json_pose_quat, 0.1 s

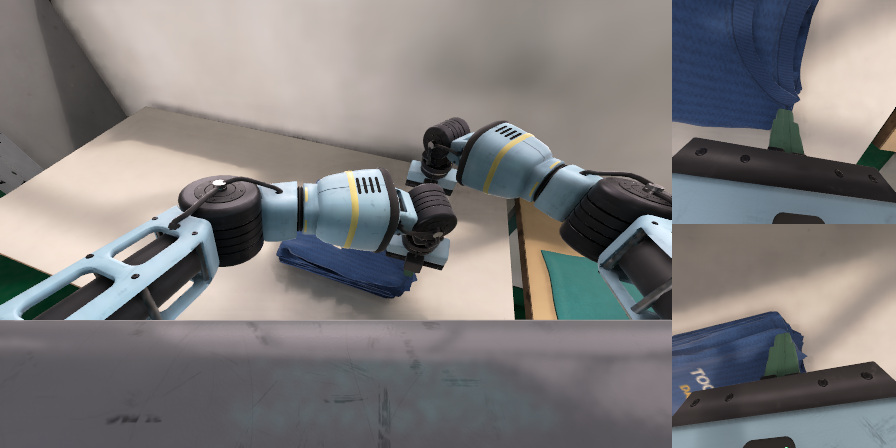R 573 -235 902, 0 0 -100, -35 -94 0, 0. L 372 -167 903, 2 -7 -100, -34 -94 6, 0. Base. Head 0 52. Camera 91 -1 1432, 62 0 -79, 0 -100 0
{"right": {"position": [0.573, -0.235, 0.902], "rotation": [0.002, 0.984, -0.180, 0.002], "gripper": 0.000}, "left": {"position": [0.372, -0.167, 0.903], "rotation": [0.033, 0.985, -0.170, 0.016], "gripper": 0.000}, "base": [0.000, 0.000, 0.000], "head": [-0.001, 0.908]}

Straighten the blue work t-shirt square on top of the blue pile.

{"right": {"position": [0.571, -0.230, 0.927], "rotation": [0.001, 0.984, -0.180, 0.006], "gripper": 0.014}, "left": {"position": [0.372, -0.161, 0.928], "gripper": 0.014}}
